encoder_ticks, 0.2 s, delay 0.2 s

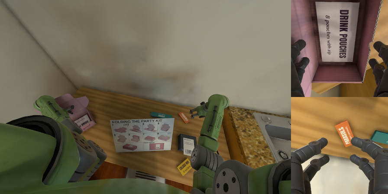R joints 20 -23 77 50 45 -118 -82, 498 -319 173, 17 3 -98, -22 98 0, 40, tips 19 -28 147, 18 28 147, -18 28 147, -18 -28 146. L joints 62 10 62 15 34 -106 19, 315 647 123, 0 0 -100, -67 -74 0, 119, tips 19 68 146, 18 -67 147, -18 -67 147, -18 67 147. Torso joints 820. Base. Camera 106 15 858, 59 9 -81, 16 -99 0
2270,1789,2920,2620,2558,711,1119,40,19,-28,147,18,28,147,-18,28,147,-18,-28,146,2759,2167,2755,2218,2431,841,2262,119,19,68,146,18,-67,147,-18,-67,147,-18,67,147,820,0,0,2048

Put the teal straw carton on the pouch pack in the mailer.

2270,1790,2914,2620,2554,718,1115,40,19,-28,147,18,29,147,-18,28,147,-18,-28,146,2664,1981,2910,2307,2470,762,2322,91,19,54,147,18,-53,147,-18,-48,147,-18,48,146,824,0,0,2048
